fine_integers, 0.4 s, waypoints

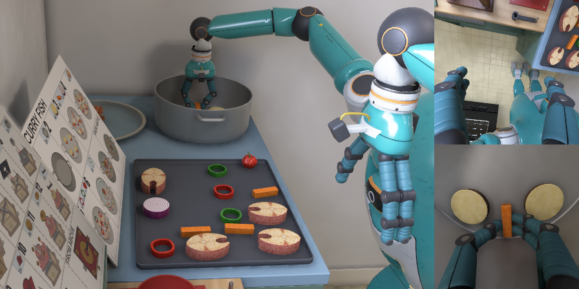R 387 -666 24, -2 -1 -100, 99 -12 -2, 13, tips 0 -14 145, 12 16 146, -12 15 146. L 376 244 264, 0 0 -100, 0 -100 0, 126, tips 0 75 145, 12 -74 147, -12 -74 147. Base. Camera 776 783 651, -27 -85 -45, -96 26 8
38745,-66623,2353,-23477,-20774,304,1280,0,-1442,14521,1151,1553,14596,-1152,1544,14606,37629,24368,26388,31396,33,6,12610,0,7514,14544,1152,-7407,14654,-1151,-7407,14654,0,0,0

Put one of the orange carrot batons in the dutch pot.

38737,-66607,2524,-23487,-20766,306,1276,0,-1543,14571,1152,1561,14602,-1152,1601,14611,37629,24375,26384,31396,39,3,12610,0,7514,14544,1151,-7407,14654,-1152,-7407,14654,-4,-15,0
